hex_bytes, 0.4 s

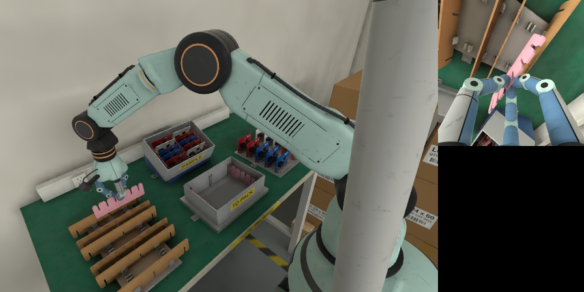R -316 524 535, -1 100 1, -68 -1 73, 0, tips 0 -9 144, 5 4 142, -6 4 143. Base. Camera 627, -1 54 84, 100 1 0

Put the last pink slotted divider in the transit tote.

5D16E861580A7FA576E19800800800800800800800800800800800800
